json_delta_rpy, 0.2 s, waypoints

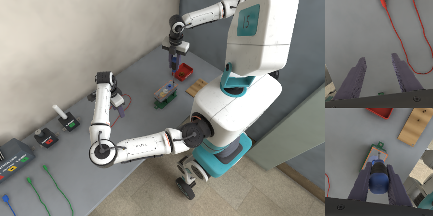R 433 -22 254, -1 1 -100, -91 -42 0, 29. L 424 365 184, 0 0 -100, 100 6 0, 54. Base. Camera -110 484 1006, 42 -32 -85, -63 -78 -2

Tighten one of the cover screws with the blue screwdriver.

{"right": {"position": {"x": -0.3, "y": -0.8, "z": -0.7}, "rotation": {"roll": -0.1, "pitch": 0.0, "yaw": 0.5}, "grip": 0.00}, "left": {"position": {"x": 0.0, "y": -0.4, "z": 0.0}}, "base": {"forward": 0.0, "left": -0.1, "turn_left": 0.0}}
